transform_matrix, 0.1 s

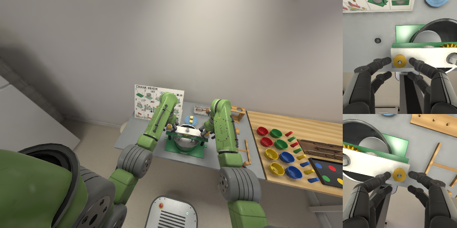R 529 -127 186, 0 0 -100, 27 -96 0, 38, tips 18 -27 147, 18 27 147, -18 26 146, -18 -26 146. L 526 128 186, 0 1 -100, -4 -100 -1, 38, tips 19 27 146, 18 -27 147, -18 -26 146, -18 26 147. Base. Camera 110 17 823, 64 14 -75, 22 -98 0
right matrix: 0.962 0.274 0.001 0.529 0.274 -0.962 0.001 -0.127 0.002 -0.001 -1.000 0.186; gripper: 0.038; thumb: 0.018 -0.027 0.147; index: 0.018 0.027 0.147; middle: -0.018 0.026 0.146; ring: -0.018 -0.026 0.146
left matrix: 0.999 -0.037 0.002 0.526 -0.037 -0.999 0.005 0.128 0.002 -0.005 -1.000 0.186; gripper: 0.038; thumb: 0.019 0.027 0.146; index: 0.018 -0.027 0.147; middle: -0.018 -0.026 0.146; ring: -0.018 0.026 0.147
base: 0.000 0.000 0.000

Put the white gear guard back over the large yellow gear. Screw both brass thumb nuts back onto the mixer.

right matrix: 0.963 0.269 0.001 0.529 0.269 -0.963 0.001 -0.127 0.001 -0.001 -1.000 0.186; gripper: 0.035; thumb: 0.018 -0.024 0.147; index: 0.018 0.023 0.147; middle: -0.018 0.023 0.146; ring: -0.018 -0.024 0.146
left matrix: 0.999 -0.039 0.002 0.526 -0.039 -0.999 0.005 0.129 0.002 -0.005 -1.000 0.186; gripper: 0.035; thumb: 0.019 0.024 0.146; index: 0.018 -0.024 0.147; middle: -0.018 -0.024 0.146; ring: -0.018 0.023 0.147
